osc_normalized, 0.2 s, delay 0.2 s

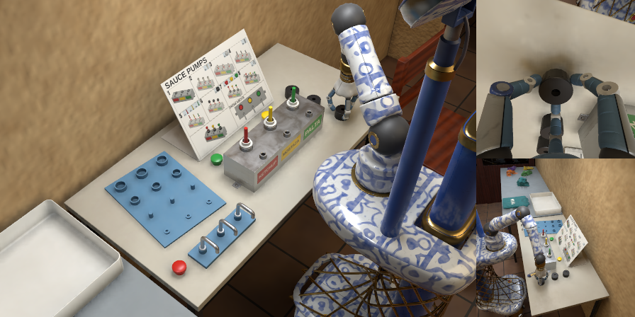R 374 -335 829, 0 -1 -100, 28 96 0, 53, tips 0 -34 147, 30 18 147, -30 18 147. Base. Camera -317 1070 2153, 45 -53 -72, -77 -64 -1

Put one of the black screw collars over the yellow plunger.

[0.000, 0.000, 0.016, 0.000, 0.000, 0.014, 0.50, 0.000, 0.000, 0.000, 0.000, 0.000, 0.000, 0.000, 0.000, 0.000, 0.000, 0.000, 0.000]
